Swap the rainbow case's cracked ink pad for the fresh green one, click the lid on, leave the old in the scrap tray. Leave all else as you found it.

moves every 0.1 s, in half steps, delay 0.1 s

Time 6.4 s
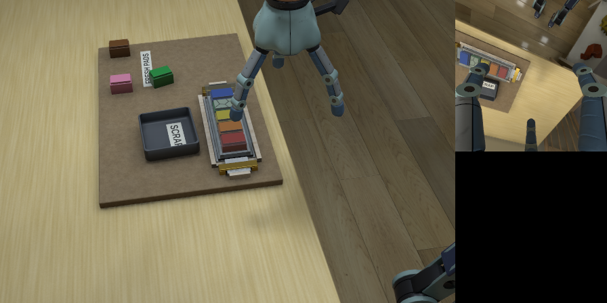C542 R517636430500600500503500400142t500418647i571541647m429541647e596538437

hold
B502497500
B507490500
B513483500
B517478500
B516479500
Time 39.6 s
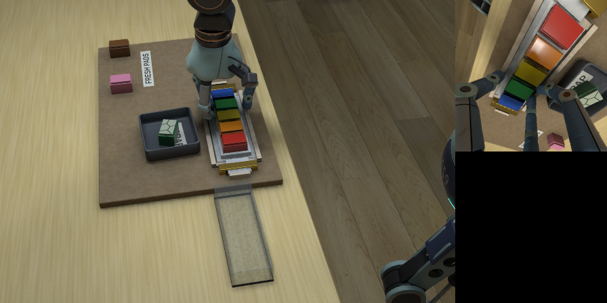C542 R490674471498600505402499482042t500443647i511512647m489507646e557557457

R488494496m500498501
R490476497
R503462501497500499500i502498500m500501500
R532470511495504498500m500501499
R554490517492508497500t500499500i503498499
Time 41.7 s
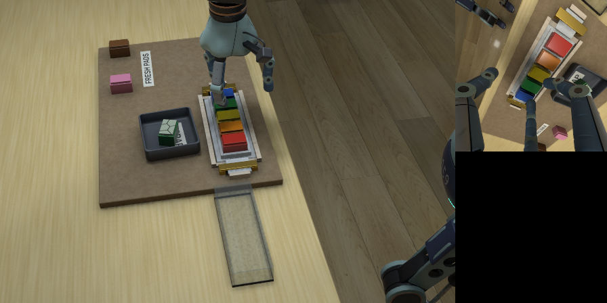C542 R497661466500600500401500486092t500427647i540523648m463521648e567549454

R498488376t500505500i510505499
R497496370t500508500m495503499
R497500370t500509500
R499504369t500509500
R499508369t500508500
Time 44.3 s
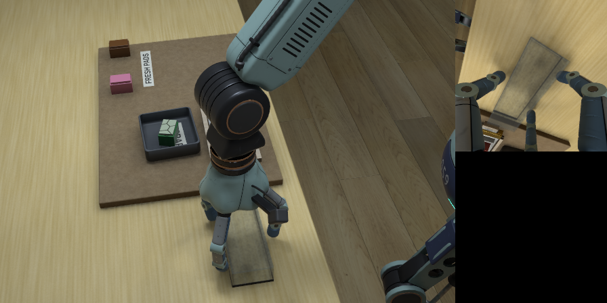C542 R498678400500600500401500485086t500449647i544525647m456525647e558559426

Rt500499500i501501500m504498500
Rt500502500i496498500m504497500
Rt500508499i487492498m512492498
Rt500515498i480488496m519488496
Rt500517497i481489495m520488495
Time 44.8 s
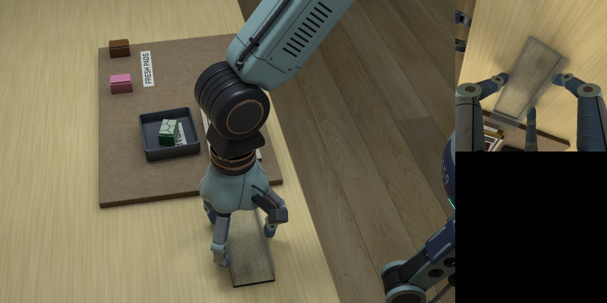C542 R498678400500600500401500485074t500451647i536522646m462523646e558559426

Rt500520496i483489495m520487494
Rt500521496i486490496m518486495
Rt500518497i488489497m514486496
Rt500516498i491490498m512486497
R502498499t500514498i493491498m509487497
R500492500t500513498i494491498m508487497
R500480500
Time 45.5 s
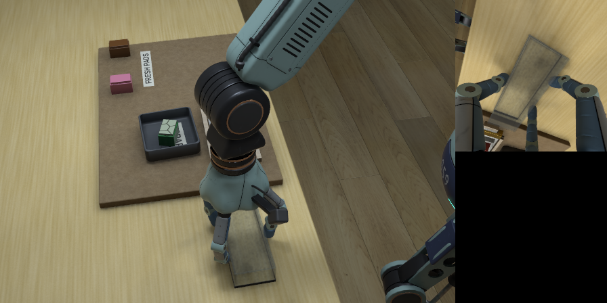C542 R498677400500600500401500485071t500451647i534521646m465523646e558559426

R500456500t500514498
R500436504t500516498i493490498m510487497
R498438533498500501500t500517498i492490498m511486497
R494452567
R493464602499502503500
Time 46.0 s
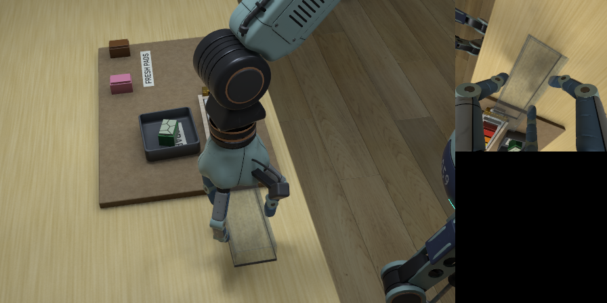C542 R498665404499600499401499485071t500451647i534520646m464522646e565552432

R492472624498502505500m510486496
R493480634498502505500i494490498
R494486636500502504500
R493494634500502504500
R492502630500502506500
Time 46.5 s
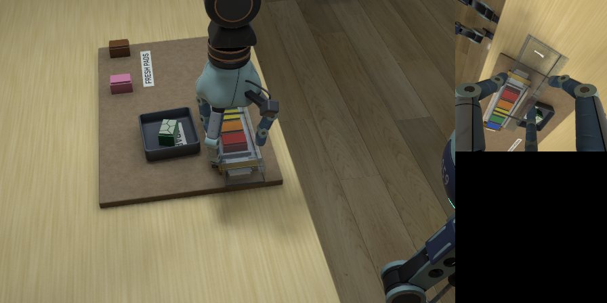C542 R496659439495600497401495487071t500450647i534520646m464521646e570547447

R493514613
R496524588501502502500t500518497i494490498m510485496
R496522549501502502500
R498514516
R500508500
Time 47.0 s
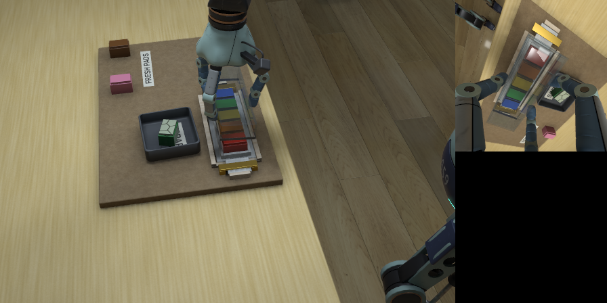C542 R494663462492600496401491488071t500450647i534520646m464521646e567549454

R502504499t500519497i494489498
R500502500
hold
hold
hold
R499514498i495488497
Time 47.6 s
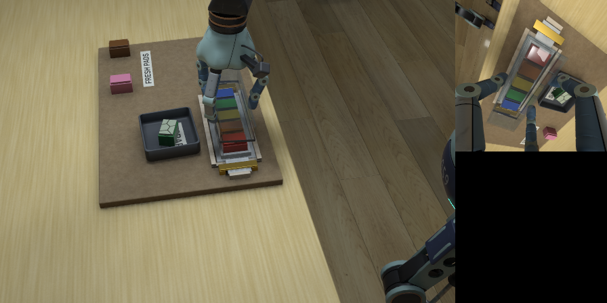C542 R494664462492600496401491488071t500450647i534519646m464521646e567549454

R497528499
R499530503
R500524504
R497514497
R494506490
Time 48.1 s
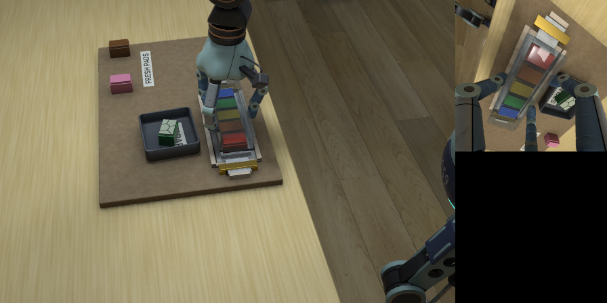C542 R494670462492600496401492489071t500450647i535519646m465520646e563552454

R492506490502500495500t500521497i494488498m511484496
R493510494506500489500
R497512499506500489500i493487497
R501510502503500492500
R501506502
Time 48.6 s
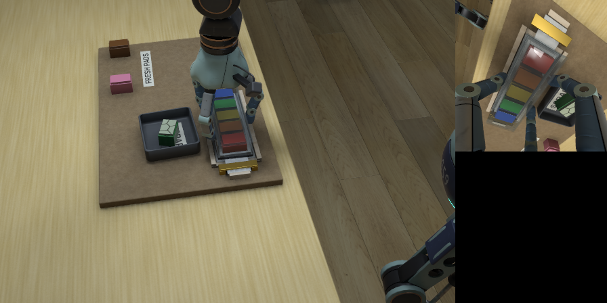C542 R493672461499600500401499488071t500449647i534518646m465520646e559555453

Ri494488497
hold
hold
R500508500500500500500t500532492i486483494m518480492
R502512499t500535491i482481492m522478490
R503516501t500531493
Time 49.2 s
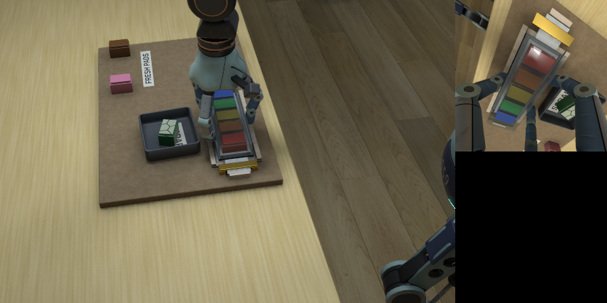C542 R493673461500600500401500488070t500450647i534518646m465520646e558556453

R500518500t500529493i484481493m520478490
R500518500t500528494i486482494m518478492
Rt500527495i477487492m524485492
Rm524486492
Rm523486492
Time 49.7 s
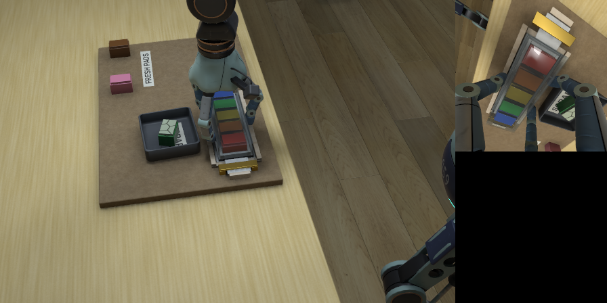C542 R493673461500600500401500488068t500450646i532519645m467521645e558556453

Rt500520497i485490495m515488495
R500510500t500506500i496496499m504495499
R500504500t500498500i502500500m497500500
R498502501t500496500i504500500m495501500
Rt500495500i506501500m494501500
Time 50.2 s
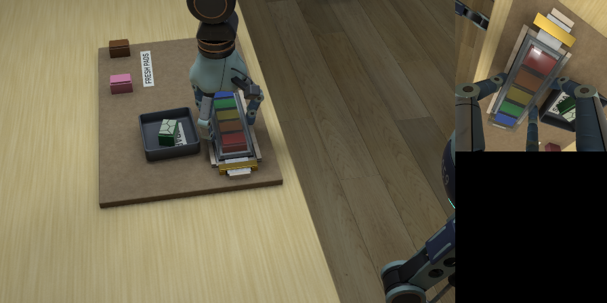C542 R493674461501600500401501488071t500448646i532521645m467523645e558556453

R500500500t500484500i523510501m478509501
Rt500473500i534518500m470514501
R500490500t500477501i530516501m472514501
R500480500t500486500i519511499m480511499
R503458501t500495500i509505500m489506499
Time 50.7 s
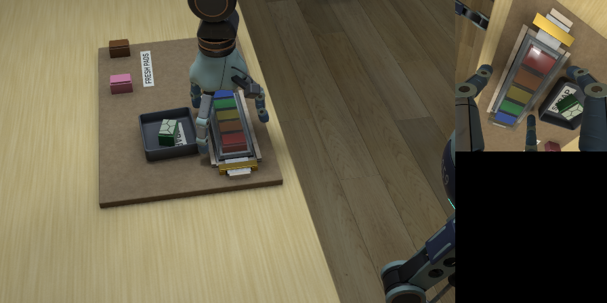C542 R493671461500600500401500488140t500420647i567539647m434538647e559555453

R506438500t500497500
R516420498
R531414496
R552416494t500501500
R566426493t500501500
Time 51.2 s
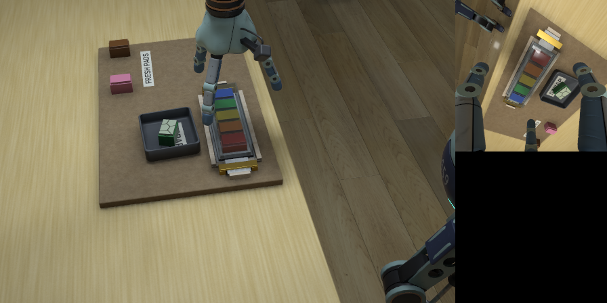C542 R500651460499600500401499488142t500418647i571541647m429541646e574544452

R574442492
R577454493
R566470493
R548482496
R525492497
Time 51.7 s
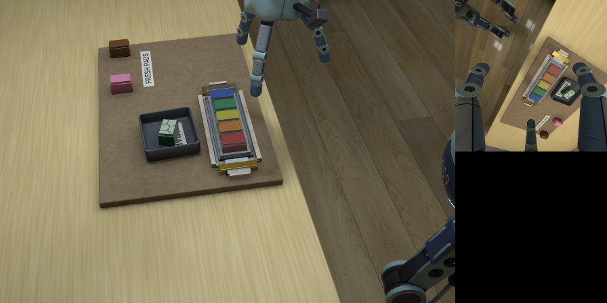C542 R518640458499600500401499488142t500418647i571541647m429541646e594536450

R506498500
hold
hold
hold
hold
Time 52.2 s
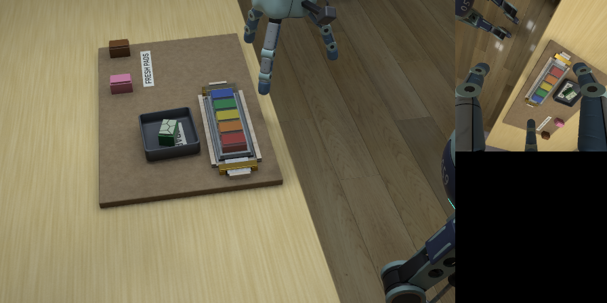C542 R519640458500600500401500488142t500418647i571541647m429541646e594536449

hold
hold
hold
hold
hold
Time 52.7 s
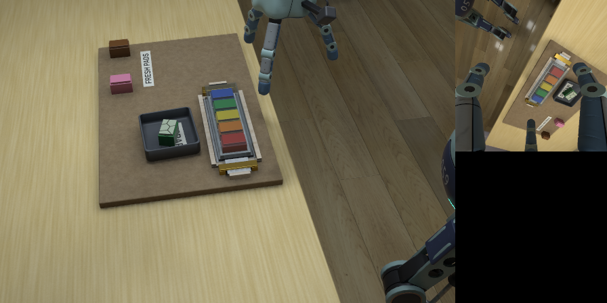C542 R519640458500600500401500488142t500418647i571541647m429541646e594536449

done
